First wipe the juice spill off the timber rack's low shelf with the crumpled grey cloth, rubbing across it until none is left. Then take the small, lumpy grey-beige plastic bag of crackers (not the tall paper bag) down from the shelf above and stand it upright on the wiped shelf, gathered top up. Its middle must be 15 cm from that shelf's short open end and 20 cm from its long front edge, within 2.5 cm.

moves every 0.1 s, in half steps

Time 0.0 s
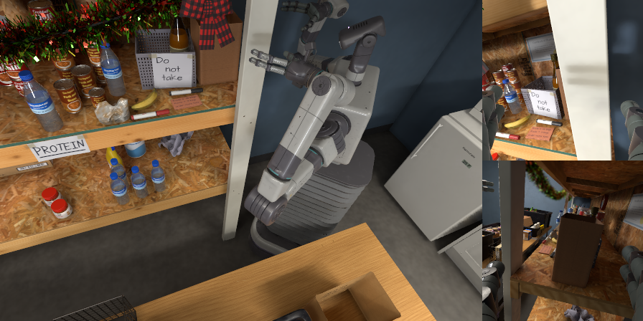C549 R563615553413507451451479585126t500425646i512574647m488574647e604697616 L531602449434507575574523563126t500575645i512426647m488426647e534675365

R504498500 L504498500
R498510502502500498500
R488530503505500492500
R475556506509498487500
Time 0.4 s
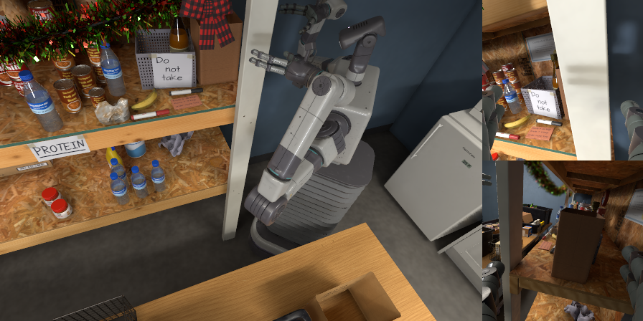C549 R562618553413510451450479584126t500425646i512574647m488574647e605699615 L531602449434507575574523563126t500575645i512426647m488426647e534675365

R465576509514498481500
R459588510514498479500e527552484
R459590510514498479500e528548482
R457592508516496477500e531542487
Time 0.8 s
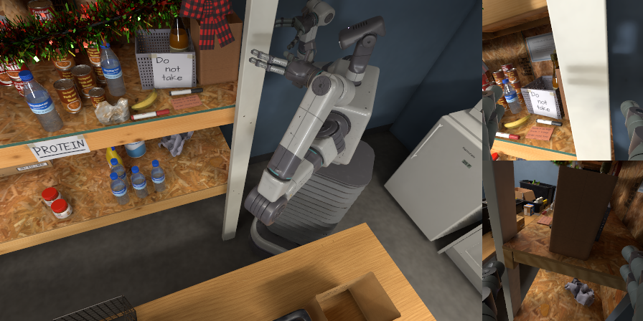C549 R552639555417529452445478581126t500425646i512574647m488574647e610709612 L531602449434507575574523563126t500575645i512426647m488426647e534675365

R457596508516496477500e535534489
R457594510516498477500e533530493
R457592510514498479500e531526493
R455594508514498481500e529522493
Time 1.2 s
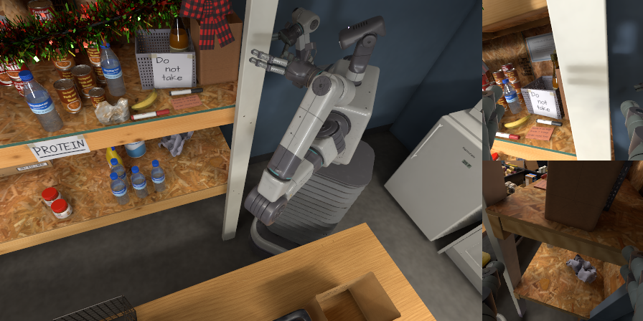C549 R543659557424546454440479577126t500425646i512574647m488574647e617716610 L531602449434507575574523563126t500575645i512426647m488426647e534675365

R455592506514498483500e527522490
R455594506512498483500e523520490
R455590508509500485500e521518490
R453594506509500487500e519522488
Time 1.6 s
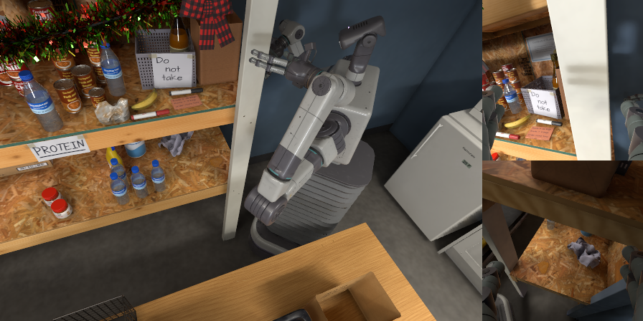C549 R533680558431558457437480575126t500425646i512574647m488574647e623720608 L531602449434507575574523563126t500575645i512426647m488426647e534675365

R453592506509500489500e515520485
R453592504507498491500e513520485
R453594504507498491500e509518485
R455588504507500493500e503518484
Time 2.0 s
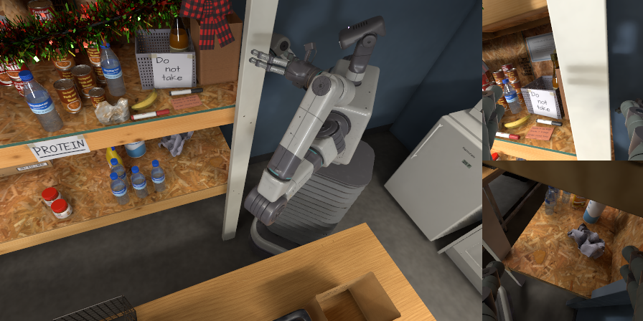C549 R522700559436566460434481573126t500425646i512574647m488574647e625724605 L531602449434507575574523563126t500575645i512426647m488426647e534675365

R457582504507500493500e499516484
R464570503505500494500
R474552504502500496500
R486532503502500498500
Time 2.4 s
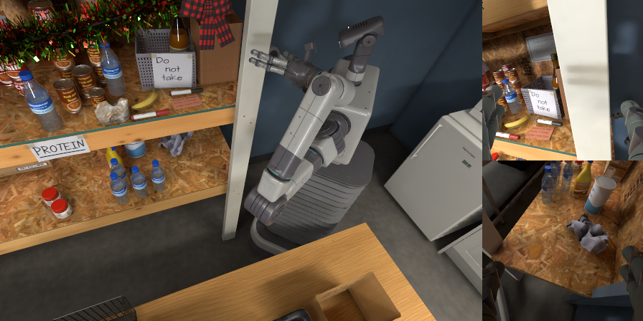C549 R515714560439569461433481572126t500425646i512574647m488574647e625727602 L531602449434507575574523563126t500575645i512426647m488426647e534675365

hold
hold
hold
hold
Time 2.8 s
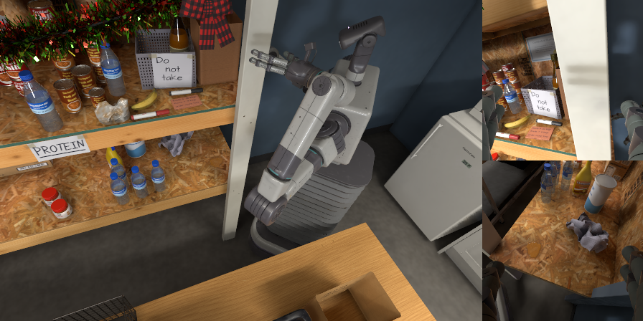C549 R515715560439569462433481572126t500425646i512574647m488574647e625727602 L531602449434507575574523563126t500575645i512426647m488426647e534675365

hold
R504494500
hold
hold
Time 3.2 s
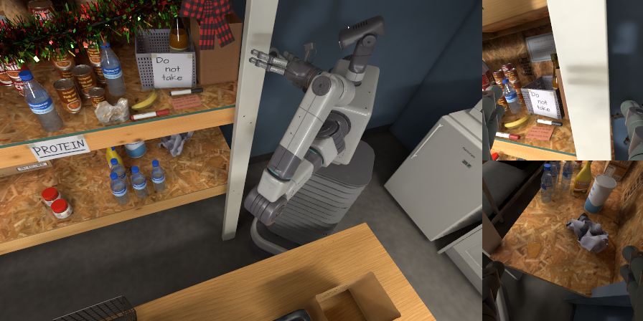C549 R515714560439569462433481572126t500425646i512574647m488574647e625727602 L531602449434507575574523563126t500575645i512426647m488426647e534675365

hold
R504500500 L502500500
R504508500e504492522 L502508502e502510498
R502520502e507492539 L500518502e503520494
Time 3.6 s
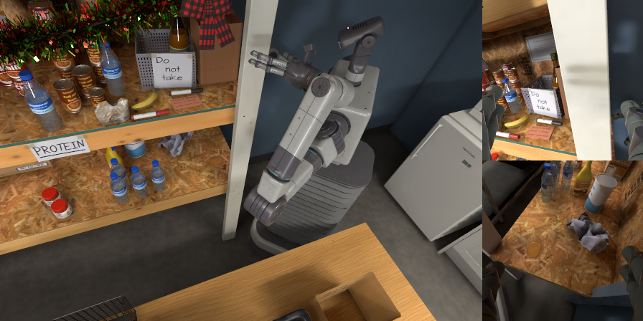C549 R515716559439569462433481572126t500425646i512574647m488574647e626726604 L531604449434507575574523563126t500575645i512426647m488426647e534676366

R502534502500500498500e502502540 L500530504e503530492
R502540502e503514534 L500538502e498538496
R502548500e505520533 L500548502e492548501
R502554500e505524531 L502554500500500500500e488554505
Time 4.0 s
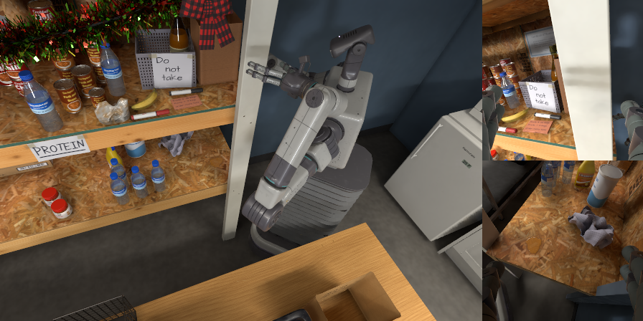C549 R515726560440570462433482572126t500425646i512574647m488574647e627728612 L530614449434507575574523563126t500575645i512426647m488426647e534684365

R502548500e500530524 L502548500e492546501
R502540502498500500500e496532520 L504540500e494538495
R502538500e494534518 L504538500e496536496
R502542500e496534520 L502542500500500500500e492540499
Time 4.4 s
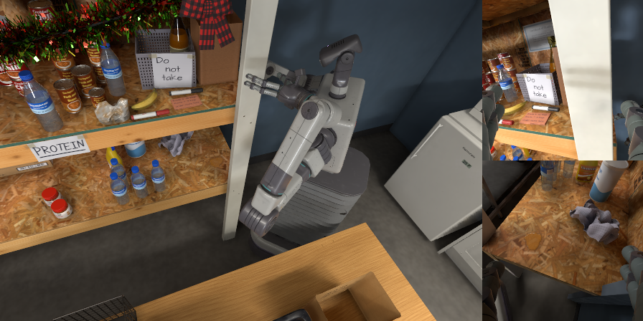C549 R515736560440570461433482572126t500425646i512574647m488574647e627735616 L530624449434508575574523563126t500575645i512426647m488426647e532694365

R502542500e494536518 L502542500e492540499
R502540500e492536517 L502538502e494536497
R502540500e492538517 L502540502e494538497
R504542500e492540517 L504542500e494540497
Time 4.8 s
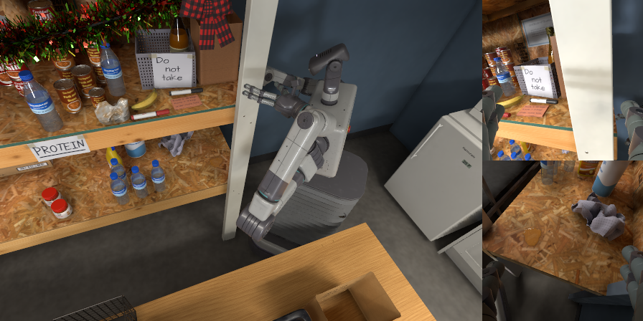C549 R515746560440570461433482572126t500425646i512574647m488574647e627742620 L529633449434508575574522563126t500575645i512426647m488426647e531702365

R502542500e490542517 L504544500e492542497
R502540500e490540517 L502540500e494538497
R502546500e490542517 L504544500e492542499
R502540500e488542517 L504540498e494540497
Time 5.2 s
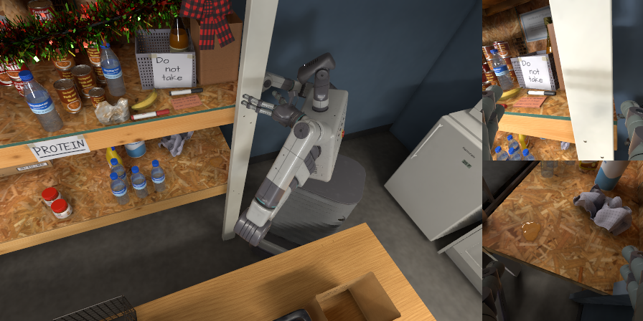C549 R515755560440570461433482572126t500425646i512574647m488574647e625751624 L529642449434508575574522563126t500575645i512426647m488426647e529711364

R504538500e488542517 L504540498e496540496
R504538500e488542517 L504540500e496540498
R502538500e488540517 L506538501e496538498
R502536500e486538519 L506538499e496538498
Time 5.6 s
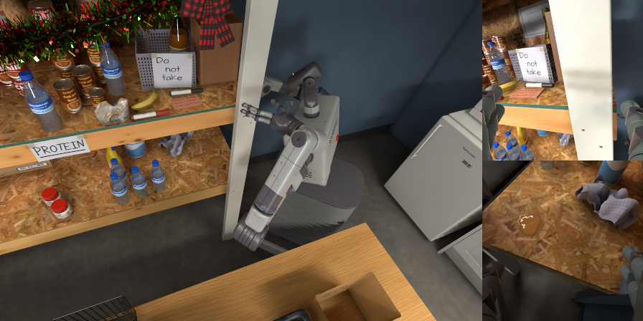C549 R515763560440570461433482572126t500425646i512574647m488574647e623759628 L529650449434508575574522563126t500575645i512426647m488426647e529719363

R504530498e484538519 L508532499e500536496
R504522498500500502500e480538518 L508524497e507528493
Re485524515 L510512497e507518495
R504500500502500502500 L510502497500500502500e502510498
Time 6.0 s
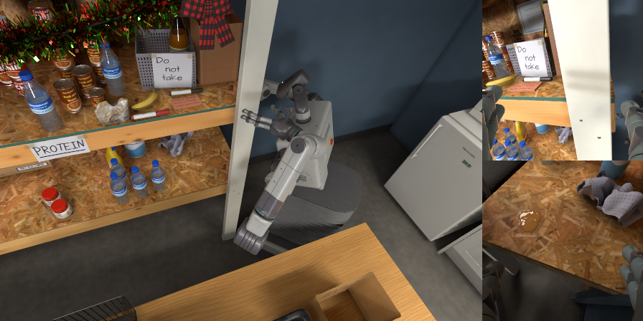C549 R515768560439569462433482572126t500425646i512574647m488574647e620766632 L530656449434508575575522563126t500575645i512426647m488426647e530724362

hold
hold
hold
hold
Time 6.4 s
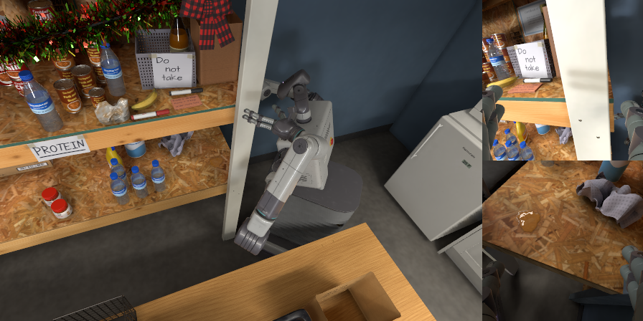C549 R515768560439569462433481572126t500425646i512574647m488574647e620765632 L531655448434507575574523563126t500575645i512426647m488426647e530724362

R474504496506498499500
R449506489512494497500
R419510483520492496500
R401512481526490496500
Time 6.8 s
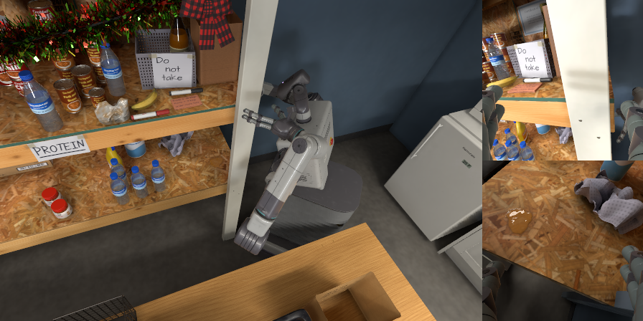C549 R503770557442574467430475567126t500425646i512574647m488574647e606769629 L531656449434507575574523563126t500575645i512426647m488426647e530724362

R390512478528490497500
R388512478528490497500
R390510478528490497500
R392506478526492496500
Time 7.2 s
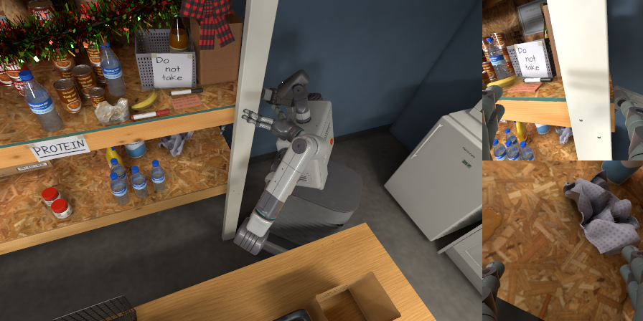C549 R479772553447582479424465555126t500425646i512574647m488574647e580766620 L531656448434507575574523563126t500575645i512426647m488426647e530724362

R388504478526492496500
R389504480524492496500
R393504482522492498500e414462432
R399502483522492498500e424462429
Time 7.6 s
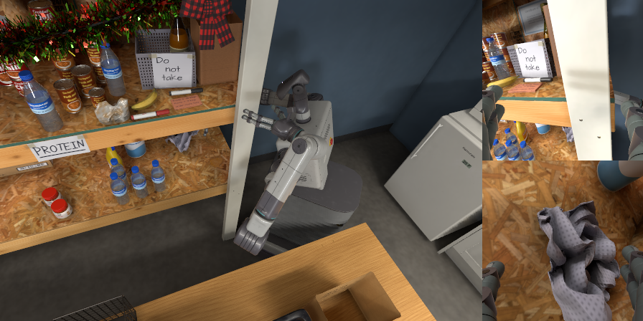C549 R459774549450586489420460545126t500425646i512574647m488574647e559757608 L531656448434507575574523563126t500575645i512426647m488426647e530724362

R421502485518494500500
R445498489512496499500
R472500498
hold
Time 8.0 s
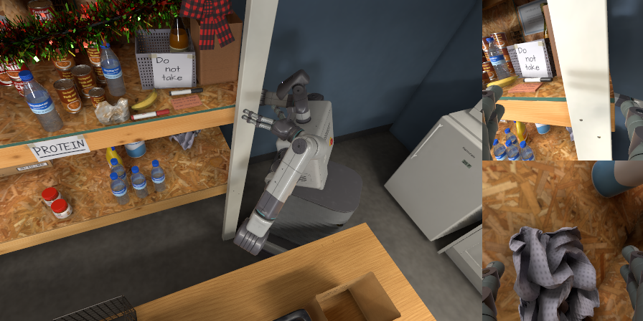C549 R446774547452588495418457538126t500425646i512574647m488574647e550751598 L531656448434507575574523563126t500575645i512426647m488426647e530724362

R502498504500500502500
hold
R504498502
R515500509504504498500
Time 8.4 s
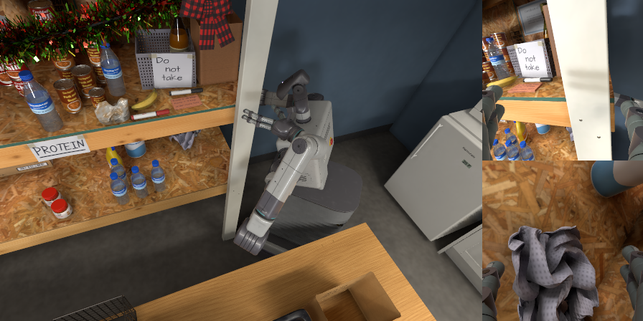C549 R446774547452587496418457538126t500425646i512574647m488574647e550751598 L531656448434507575574523563126t500575645i512426647m488426647e530724362

R526502520510508495500
R537506531517512491500
R541514536519514490500
R533530539519514492500
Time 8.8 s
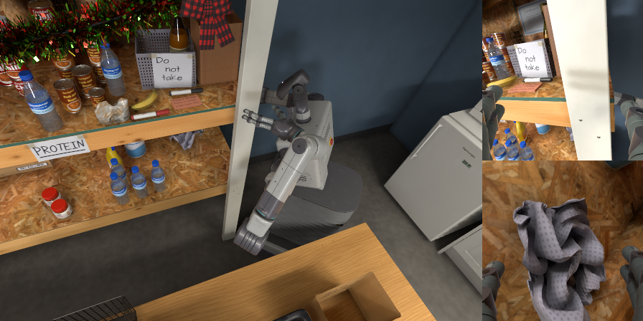C549 R453776553456590508419457540126t500425646i512574647m488574647e552750601 L531656448434507575574523563126t500575645i512426647m488426647e530724362

R515546535517510493500
R498562528510506495500e501520492
R482566522504504496500e497526484
R479554514
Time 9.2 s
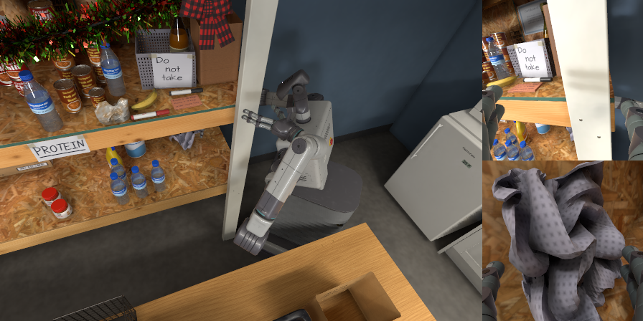C549 R452790560461590518420457541126t500425646i512574647m488574647e553753601 L531656448434507575574523563126t500575645i512426647m488426647e530724362

R485536509
R494518503
hold
hold
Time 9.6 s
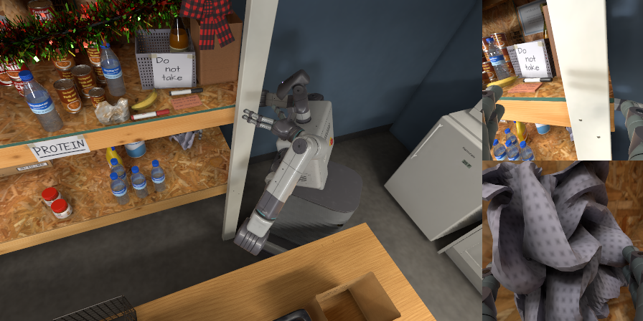C549 R450793560460590518420456541126t500425646i512574647m488576646e552755600 L531656448434507575574523563126t500575645i512426647m488426647e530724362

R502502502m500497501
R504502498
R518502482498492500500m500496502
R534504461498486498500
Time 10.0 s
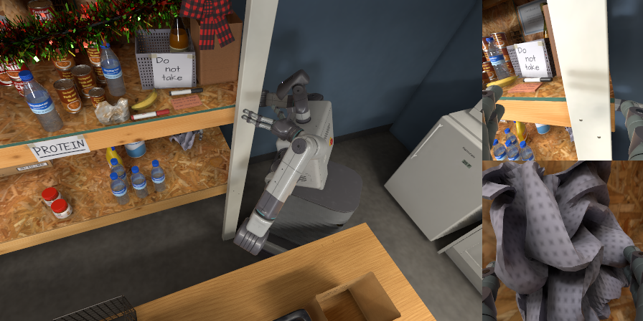C549 R452794558459590517419456538126t500425646i512575646m488578645e553755601 L531656449434507575574523563126t500575645i512426647m488426647e530724362

R549502442500480498500
R559502429500474498500m500493503
R563502423498472498500i500497501m500492503
R563504423498472498500m500491503
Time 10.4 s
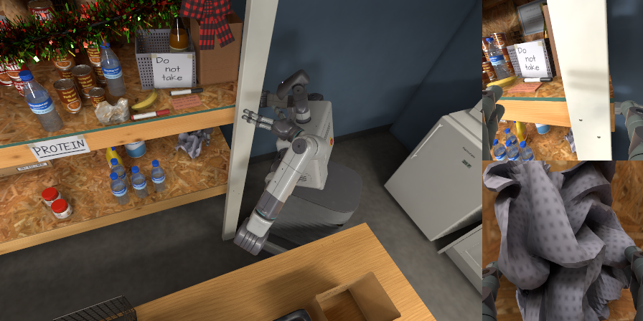C549 R463794544457590510414456524126t500425645i512576646m488577645e555757602 L531656448434507575574523563126t500575645i512426647m488426647e530724362

R561504425498474498500i500496502
R563504423498474498500m500490504
R563504421498472498500
R563504425498472496500i500496502m500490504
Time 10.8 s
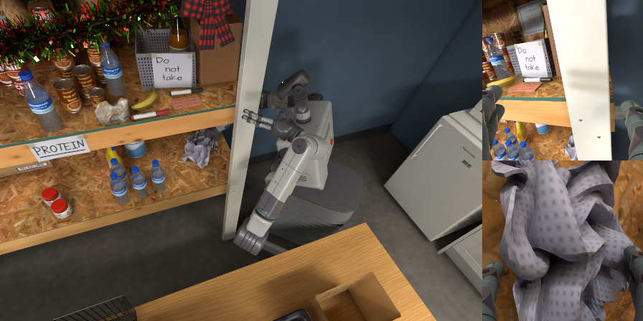C549 R474795528455589502411455508126t500425645i512576646m488576646e556759602 L531656448434507575574523563126t500575645i512426647m488426647e530724362

R563504423500472496500i500495501m500490504
R561504427500474496500m500489504
R552504436498476496500
R540504455498482496500
